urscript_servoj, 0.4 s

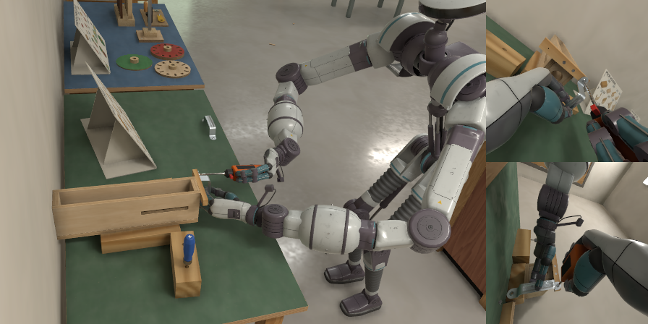R joints 75 29 -86 100 -63 -41 57, 779 119 955, 99 8 -13, 0 86 51, 35, tips 8 30 151, 31 81 154, 8 89 154. L joints 62 41 -55 79 135 -11 1, 871 121 896, 20 -95 -23, -98 -20 0, 2, tips 22 -50 152, 29 -72 154, 6 -74 154. Torso joints 486. Base. Camera 1193 1219 1888, -29 -75 -60, -96 26 13
servoj([1.3017, 0.5093, -1.4991, 1.7492, -1.1034, -0.7153, 0.9902]) # right
rq_move(180) # right
set_thumb([0.008, 0.030, 0.151]) # right
set_index([0.031, 0.081, 0.154]) # right
set_middle([0.008, 0.089, 0.154]) # right
servoj([1.0908, 0.7090, -0.9635, 1.3765, 2.3587, -0.1945, 0.0101]) # left
rq_move(251) # left
set_thumb([0.022, -0.050, 0.152]) # left
set_index([0.029, -0.072, 0.154]) # left
set_middle([0.006, -0.074, 0.154]) # left
set_torso([0.486])
set_base([0.000, 0.000, 0.0000])

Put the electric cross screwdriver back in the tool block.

servoj([1.3038, 0.5079, -1.4949, 1.7394, -1.1041, -0.7080, 0.9972]) # right
rq_move(212) # right
set_thumb([0.015, 0.066, 0.140]) # right
set_index([0.029, 0.058, 0.145]) # right
set_middle([0.007, 0.073, 0.149]) # right
servoj([1.0940, 0.7111, -0.9703, 1.3786, 2.3577, -0.1902, 0.0142]) # left
rq_move(255) # left
set_thumb([0.025, -0.069, 0.145]) # left
set_index([0.029, -0.057, 0.148]) # left
set_middle([0.006, -0.065, 0.150]) # left
set_base([0.000, 0.000, -0.0002])
